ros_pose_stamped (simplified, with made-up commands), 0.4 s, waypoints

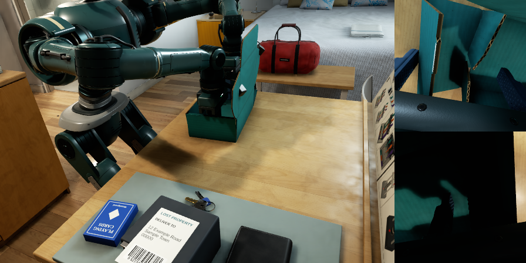R 450 -74 15, 1 1 -100, 2 -100 -1, 20. L 439 127 51, 1 -4 -100, 5 -100 4, 110. Base. Camera 743 -763 450, -39 77 -51, 91 41 -8
right_pose: {position: {x: 0.4501, y: -0.0737, z: 0.0148}, orientation: {x: -1.000, y: -0.008, z: -0.006, w: 0.003}}
right_gripper: {position: 0.0205}
left_pose: {position: {x: 0.4386, y: 0.1268, z: 0.0507}, orientation: {x: 0.999, y: 0.026, z: 0.004, w: 0.021}}
left_gripper: {position: 0.1100}
base: {forward: 0.0000, left: 0.0000, turn_left: 0.000}

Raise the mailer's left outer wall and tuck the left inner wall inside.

right_pose: {position: {x: 0.4508, y: -0.0744, z: 0.0019}, orientation: {x: -1.000, y: -0.010, z: -0.007, w: 0.002}}
left_pose: {position: {x: 0.4396, y: 0.1365, z: 0.0164}, orientation: {x: 0.999, y: 0.026, z: 0.001, w: 0.034}}
left_gripper: {position: 0.1099}
base: {forward: 0.0000, left: 0.0001, turn_left: 0.000}
